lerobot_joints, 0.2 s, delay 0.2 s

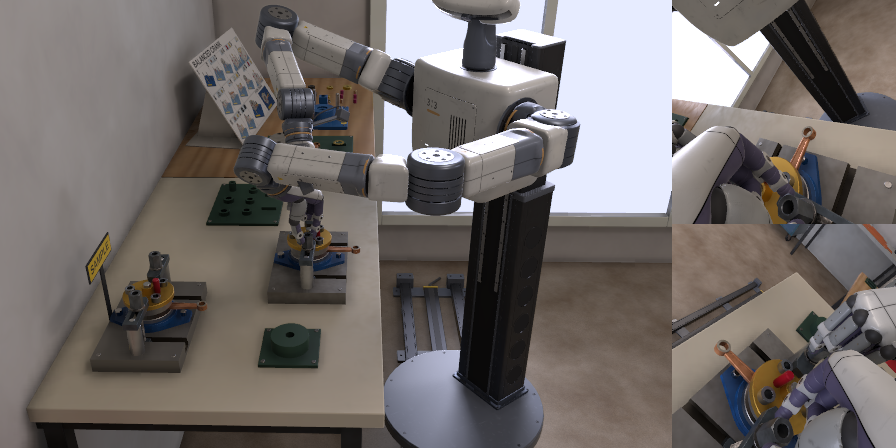R joints 123 54 -124 130 95 -37 9, 417 -112 127, 0 0 -100, 45 89 0, 9, tips 15 30 124, 15 63 125, 7 45 63, -10 42 56, -22 41 51. L joints 93 9 -92 64 129 -103 -107, 498 -5 129, -1 1 -100, 97 23 -1, 9, tips 15 -29 124, 16 -62 126, 7 -45 63, -10 -42 56, -22 -42 51. Torso joints 643. Camera 1179 1046 842, -51 -71 -48, -81 59 -1
{"right_j1.pos": 123.1, "right_j2.pos": 54.4, "right_j3.pos": -124.3, "right_j4.pos": 130.3, "right_j5.pos": 95.2, "right_j6.pos": -36.5, "right_j7.pos": 8.6, "right_grip.pos": 10, "right_thumb_x.pos": 15.0, "right_thumb_y.pos": 29.5, "right_thumb_z.pos": 124.5, "right_index_x.pos": 15.2, "right_index_y.pos": 62.8, "right_index_z.pos": 125.4, "right_middle_x.pos": 6.8, "right_middle_y.pos": 45.1, "right_middle_z.pos": 62.6, "right_ring_x.pos": -9.7, "right_ring_y.pos": 41.9, "right_ring_z.pos": 56.2, "right_little_x.pos": -21.9, "right_little_y.pos": 41.4, "right_little_z.pos": 51.1, "left_j1.pos": 93.2, "left_j2.pos": 8.6, "left_j3.pos": -91.9, "left_j4.pos": 64.4, "left_j5.pos": 128.9, "left_j6.pos": -103.0, "left_j7.pos": -106.8, "left_grip.pos": 10, "left_thumb_x.pos": 14.6, "left_thumb_y.pos": -29.1, "left_thumb_z.pos": 124.3, "left_index_x.pos": 16.0, "left_index_y.pos": -61.9, "left_index_z.pos": 126.2, "left_middle_x.pos": 6.6, "left_middle_y.pos": -44.8, "left_middle_z.pos": 62.9, "left_ring_x.pos": -10.3, "left_ring_y.pos": -41.8, "left_ring_z.pos": 56.2, "left_little_x.pos": -22.0, "left_little_y.pos": -41.9, "left_little_z.pos": 50.7, "t1.pos": 643.3}

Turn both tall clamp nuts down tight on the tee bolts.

{"right_j1.pos": 111.8, "right_j2.pos": 54.2, "right_j3.pos": -112.8, "right_j4.pos": 121.3, "right_j5.pos": 118.0, "right_j6.pos": -46.8, "right_j7.pos": -33.3, "right_grip.pos": 19, "right_thumb_x.pos": 15.0, "right_thumb_y.pos": 23.2, "right_thumb_z.pos": 124.5, "right_index_x.pos": 15.3, "right_index_y.pos": 68.6, "right_index_z.pos": 125.3, "right_middle_x.pos": 6.8, "right_middle_y.pos": 43.6, "right_middle_z.pos": 67.8, "right_ring_x.pos": -9.7, "right_ring_y.pos": 40.8, "right_ring_z.pos": 60.4, "right_little_x.pos": -21.4, "right_little_y.pos": 39.8, "right_little_z.pos": 54.2, "left_j1.pos": 93.3, "left_j2.pos": 17.0, "left_j3.pos": -91.9, "left_j4.pos": 74.3, "left_j5.pos": 130.3, "left_j6.pos": -87.0, "left_j7.pos": -86.0, "left_grip.pos": 21, "left_thumb_x.pos": 14.6, "left_thumb_y.pos": -22.7, "left_thumb_z.pos": 124.2, "left_index_x.pos": 15.6, "left_index_y.pos": -71.2, "left_index_z.pos": 125.1, "left_middle_x.pos": 6.6, "left_middle_y.pos": -44.3, "left_middle_z.pos": 68.6, "left_ring_x.pos": -10.3, "left_ring_y.pos": -40.7, "left_ring_z.pos": 60.4, "left_little_x.pos": -21.5, "left_little_y.pos": -39.8, "left_little_z.pos": 54.3, "t1.pos": 644.4}
